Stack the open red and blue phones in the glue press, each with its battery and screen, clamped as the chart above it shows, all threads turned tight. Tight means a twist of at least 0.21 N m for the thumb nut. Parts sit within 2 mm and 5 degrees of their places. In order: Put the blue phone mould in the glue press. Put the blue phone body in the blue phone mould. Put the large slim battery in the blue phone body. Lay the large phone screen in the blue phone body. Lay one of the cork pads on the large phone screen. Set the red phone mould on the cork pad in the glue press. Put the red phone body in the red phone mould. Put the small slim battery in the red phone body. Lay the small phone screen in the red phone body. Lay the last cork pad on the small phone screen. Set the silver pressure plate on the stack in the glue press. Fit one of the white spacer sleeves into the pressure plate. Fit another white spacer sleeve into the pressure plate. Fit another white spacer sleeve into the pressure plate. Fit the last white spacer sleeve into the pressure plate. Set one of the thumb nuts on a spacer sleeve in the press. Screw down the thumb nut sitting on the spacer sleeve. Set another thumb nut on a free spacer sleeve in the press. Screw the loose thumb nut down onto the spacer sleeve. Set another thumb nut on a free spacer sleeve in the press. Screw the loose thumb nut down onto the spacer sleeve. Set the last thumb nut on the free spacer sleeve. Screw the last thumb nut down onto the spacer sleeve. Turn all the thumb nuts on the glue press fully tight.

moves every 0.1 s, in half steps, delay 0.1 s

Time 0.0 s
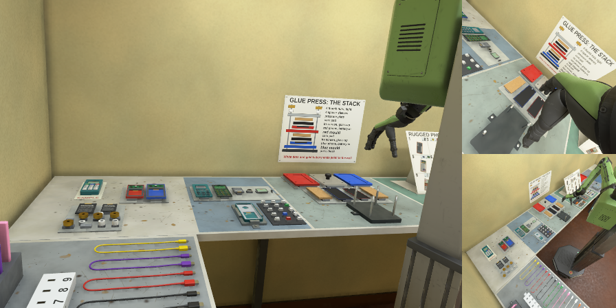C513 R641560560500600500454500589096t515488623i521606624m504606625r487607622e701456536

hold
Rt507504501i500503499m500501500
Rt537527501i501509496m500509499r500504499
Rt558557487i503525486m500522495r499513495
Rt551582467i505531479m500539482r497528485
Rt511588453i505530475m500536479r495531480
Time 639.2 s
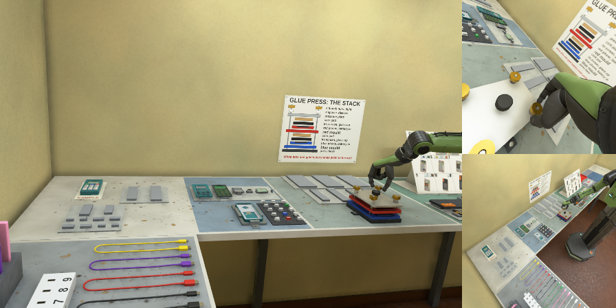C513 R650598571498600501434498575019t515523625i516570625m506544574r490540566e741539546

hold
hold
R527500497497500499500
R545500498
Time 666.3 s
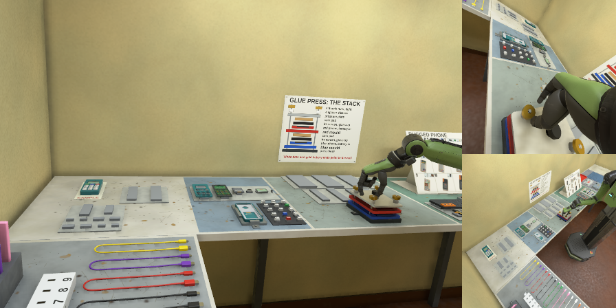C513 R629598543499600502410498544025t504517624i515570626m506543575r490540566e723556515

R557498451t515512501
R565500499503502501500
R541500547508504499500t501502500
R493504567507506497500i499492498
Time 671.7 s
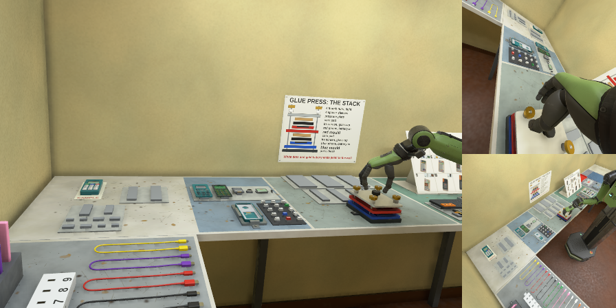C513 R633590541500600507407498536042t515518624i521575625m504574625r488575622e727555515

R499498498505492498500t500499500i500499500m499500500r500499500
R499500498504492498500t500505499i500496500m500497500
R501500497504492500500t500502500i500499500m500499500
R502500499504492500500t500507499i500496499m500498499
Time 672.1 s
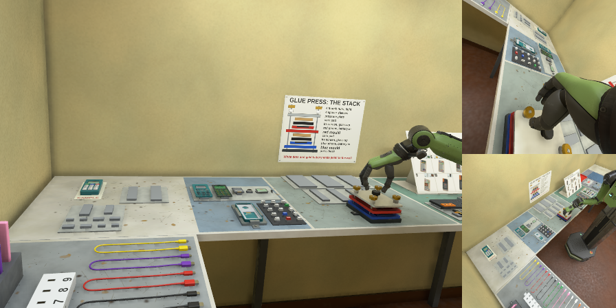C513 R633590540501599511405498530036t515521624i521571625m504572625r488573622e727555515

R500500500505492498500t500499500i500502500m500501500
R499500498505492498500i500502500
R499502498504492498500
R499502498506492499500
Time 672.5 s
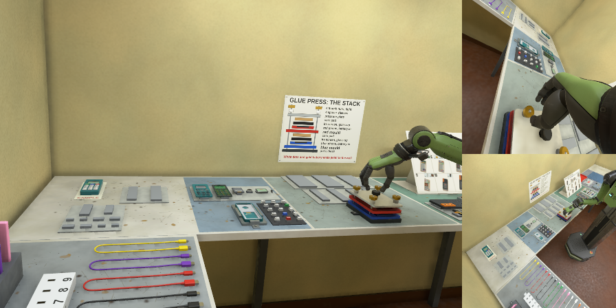C513 R633590540502599515403498524036t515522624i521572625m504572625r488573622e727555514

R502502499506492499500
R502502499505492498500
R499502498505492498500
R499502498506492499500
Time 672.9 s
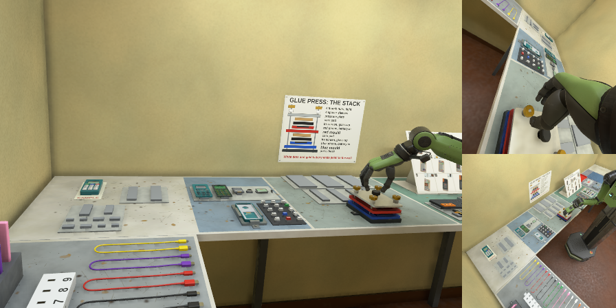C513 R633590540502598519402498518036t515521624i521572625m504572625r488573622e727555513

R499502498506492499500
R501502497506490499500
R501502497506490499500
R501504497506492499500
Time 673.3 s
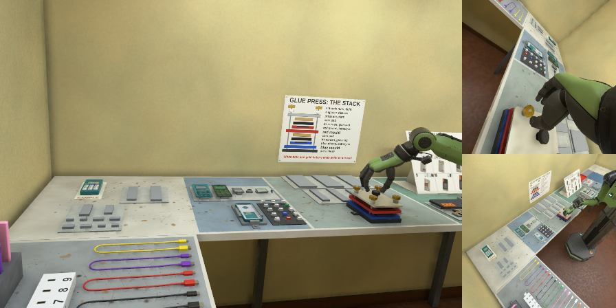C513 R633591540501597524401498511036t515521624i521572625m504572625r488573622e727555512

R499504498506492499500
R499504498506490499500
R499504498508490499500
R502504499508490499500
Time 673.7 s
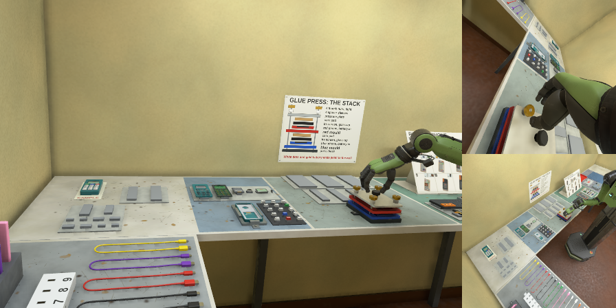C513 R633591540499596529400498504036t515521624i521572625m504572625r488573622e728555511

R502504499506490499500
R501504497507490501500
R499504498509490500500
R501504497509490500500
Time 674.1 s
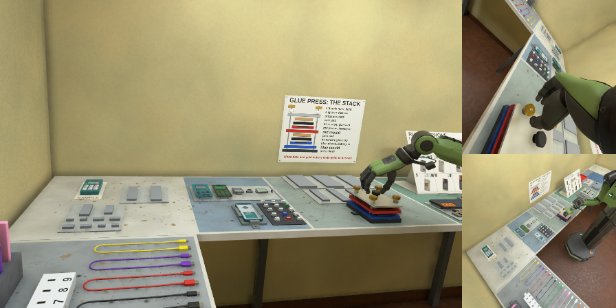C513 R633592540497594534400498497036t515521624i521572625m504572625r488573622e729554510

R501504497509490500500
R501504497509490500500
R500502500507492501500
hold
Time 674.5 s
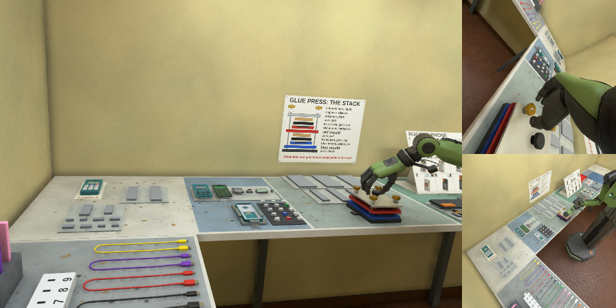C513 R633593540494592539401498489036t515521624i521572625m504572625r488573622e730554509

hold
hold
R499510498
R499520498
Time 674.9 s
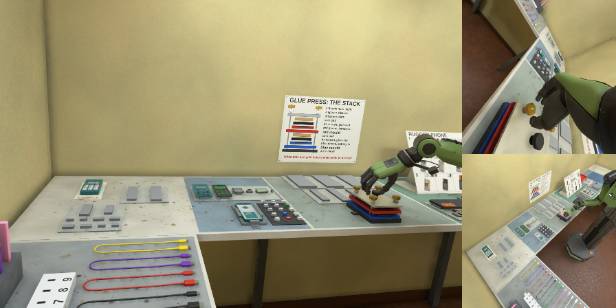C513 R633594540493591540401498488036t515521624i521572625m504572625r488573622e730554509

R500526500
R500522500500498500500
R502514499
hold
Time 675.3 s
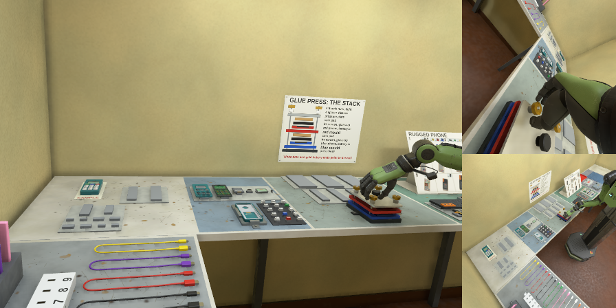C513 R633598540493591540401498488036t515521624i521572625m504572625r488573622e730554508

hold
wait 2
R498500501499500498500t500502500i500499500r500499500
Rt501508499i500496500m500498500r500494500
R497500499t500504500m500495500
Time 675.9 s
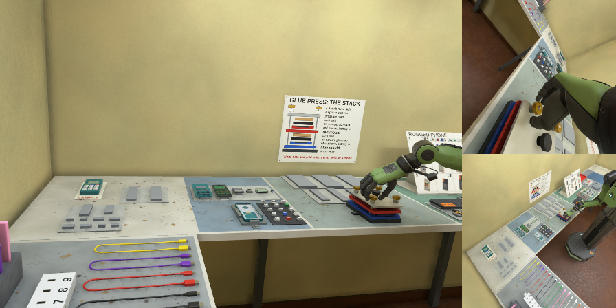C513 R633598540494591540401499488035t515522624i521572625m504572625r488573622e730554508

Rt500503500i500496500r500495500
Rt500502501i500496500m500495500r500495500
Ri500496500m500495500r500495500
Rt500503500i500496500m500495500r500495500
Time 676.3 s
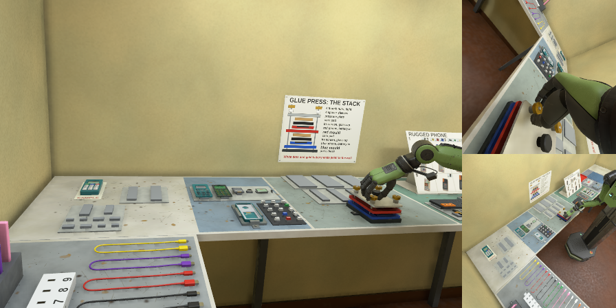C513 R633598540494592540401499488025t515527624i521567625m504567625r488566622e730554508

Rt500502500i500501500m500495500r500495500
Rt500499500i500501500m500495500r500495500
Rt500509498i500494499m500498499r500498500
Rt502524492i500486496m500495497
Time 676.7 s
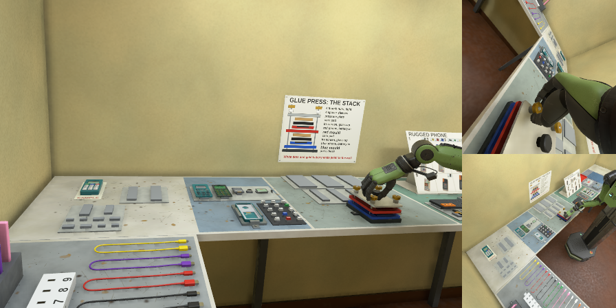C513 R633598540494592540401499488023t515527625i521567625m504562626r488559622e730554508

R500500500498502501500t502526491i500485496m500494497
R498498501491512500500t503526490i499486495m500493497
R496496502482522499500t503528489i499483494m501492497
R496496502478528499500t504531487i499481493m501491496
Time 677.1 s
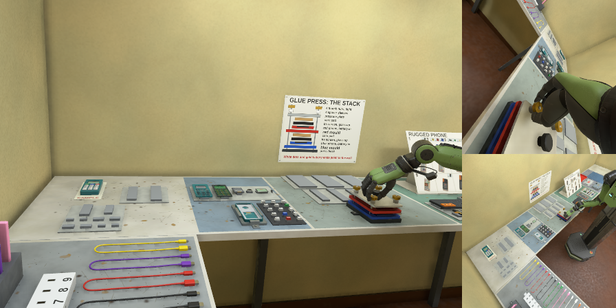C513 R633598540496593536400499493019t515530624i521565625m504562625r488560622e729555509

R496496502477530502500t506535484i499479492m501490496
R496496502477532503500t507537482i498479491m500489495
R496496502477532503500t509537482i498479492
R496496502480530504500
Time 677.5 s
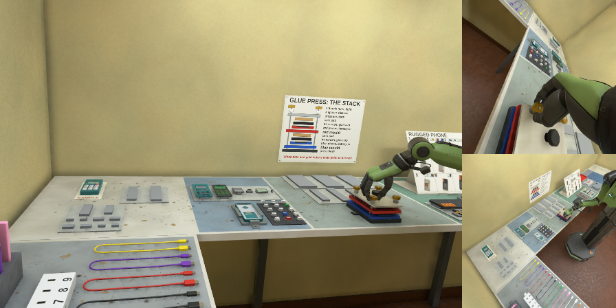C513 R633598540501598520401498515018t510531624i521563625m504562625r488560622e727555512

R497496503481530506500
R498496505479532507500t514537482
R498496505479534507500
R498496505480532509500
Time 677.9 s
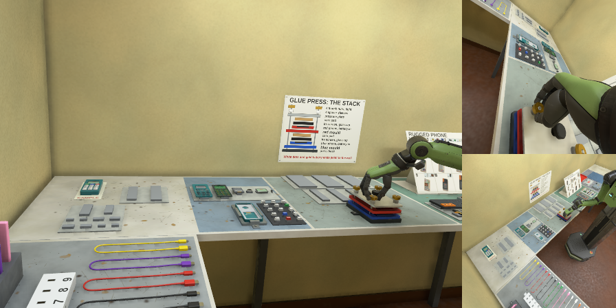C513 R633598540500600505407498537017t508531623i522563625m503563625r488560622e727555514

R498496505481530511500t516537482
R497496503488520508500
Rt518537482
R496496502498504501500
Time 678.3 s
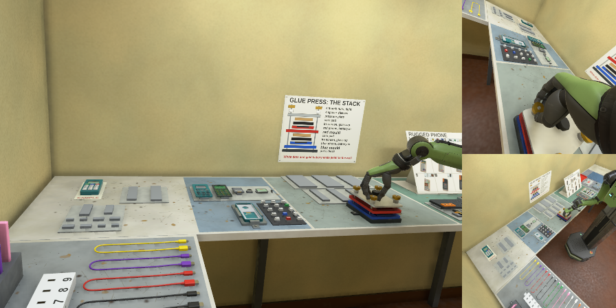C513 R633598540495600495414498552017t508531623i522563625m503563625r488560622e729554515

hold
hold
R494496501497506503500t514529489i498484494m501492497
R493494503494512505500t505510497i499494498m500497499
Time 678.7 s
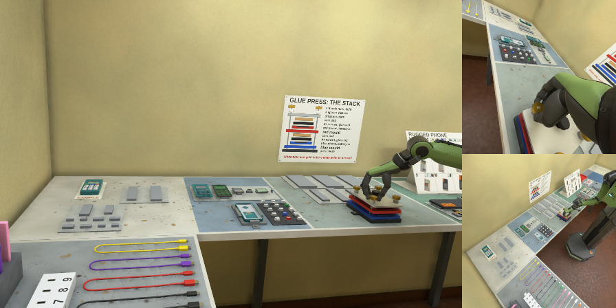C513 R633598540494600494415498553017t510531624i522563625m503563624r488560622e729554515

R493494503492514506500t500499500i500501500m500501500r500501500
R493494503492514508500t500499500i501502500m500502500r500503500
R497496503492512508500t502499500i501504500m500504500r500504500
R499496503492512508500t503499499i500505500m500505500r500505500
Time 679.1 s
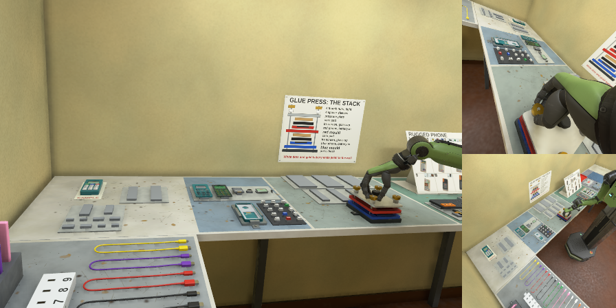C513 R632598540490599489420498560024t507526624i522564625m503564624r488561622e730554516

R499498503494510505500t506495499i500506500m500507500r500510500
R498500501495508504500t508495500i499505500m501505501
Rt508497501
R502500499498502501500t503500501
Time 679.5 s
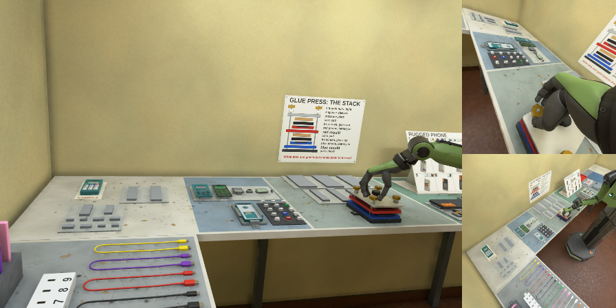C513 R631597540485598486424498565035t514521624i521571625m504571625r488571622e730554517

hold
Rt499502500
hold
hold
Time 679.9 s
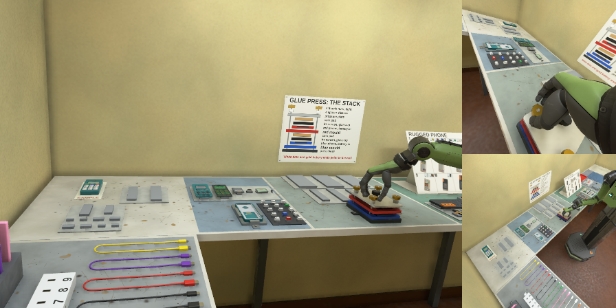C513 R632597540485598486425498566035t515522624i521571625m504571625r488572622e731553517

R500502500508488492500
R502504499516478486500
R501502497519472485500
R498500496520468487500
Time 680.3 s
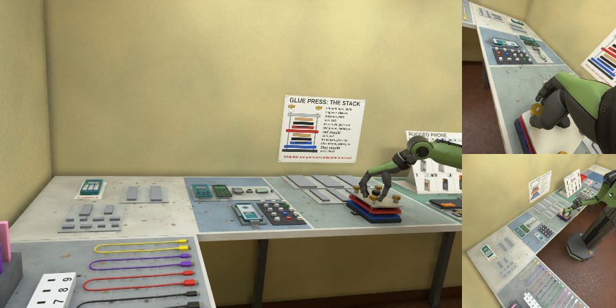C513 R632598541494600493416498555035t515522624i521571625m504571625r488572622e729554516

R498500496521466488500
R500502496521466488500
R499500494522466490500
R499500494523464492500
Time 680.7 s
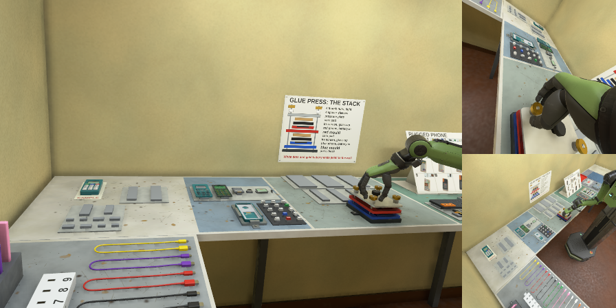C513 R633598540502600509405499532035t515522624i521571625m504571625r488572622e727555514

R500500496524464494500
R500502496524466496500
R502502495523466498500
R502502495523468498500
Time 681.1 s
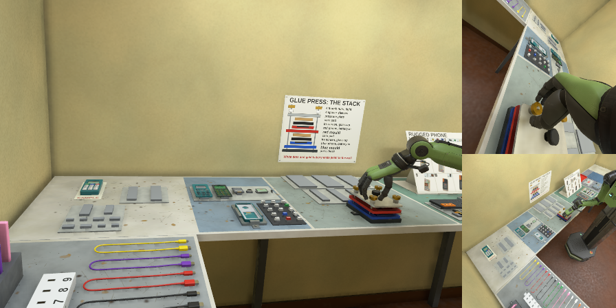C513 R633598540501596526400499506035t515522624i521571625m504571625r488572622e727555511

R503502497523470498500
R503502497522472501500t500504500i500497500m500496500r500495500
R503502497513482501500i500496500m500495500
R501500497504494500500t500504500m500495500r500494500
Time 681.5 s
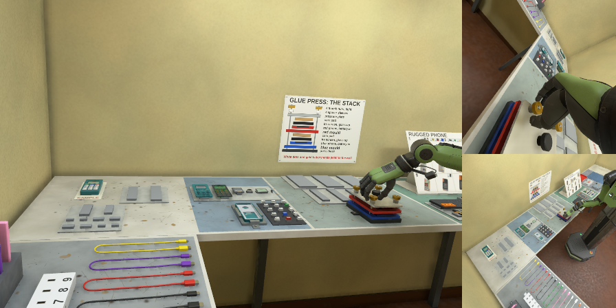C513 R633598540495591540401500488029t515525624i521569625m504568625r488568622e730554508

Rt500504500i500496500m500495500r500494500
R498500501i500501500m500495500r500494500
Rt499504500m500495500r500494500
Rt499500500i500499500m500499500r500497500
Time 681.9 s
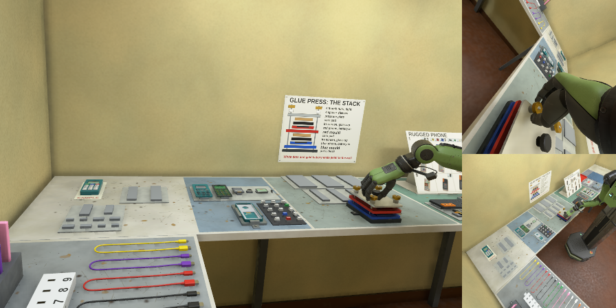C513 R633598540494591540401499487024t516527624i521569625m504563626r488561622e730554508

Rt501514496i500491498m500496498
R500500500t503528489i499482495m500492496
Rt504538482i499478492m501488494
R500498500498502501500t503530488i499482494m501491496
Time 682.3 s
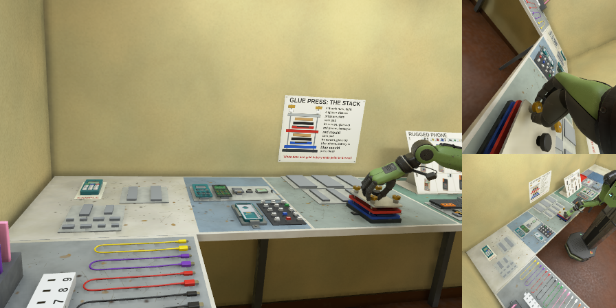C513 R633598540495591540401500488019t516531623i521567625m504563625r488560622e730554508

R498498501491512500500t502525491i499483495r500499500
R496498500482522499500
R496498502478528499500
R496498502477530502500t504528489
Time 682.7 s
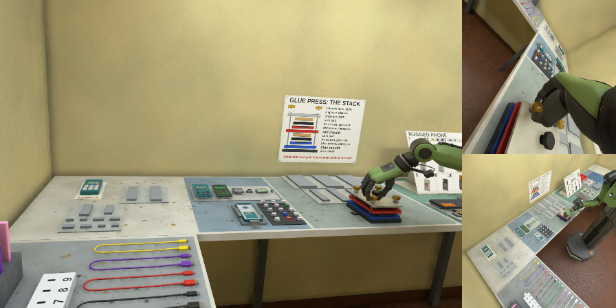C513 R633598540500595530400499501019t514530624i521566625m504562625r488559622e728555510

R496498502477530502500t505532486i499481493m500490496
R496496502477530503500t507535484i499480493m500490496
R496496502480530504500t509537482i499479492m500489496
R496496502479530507500
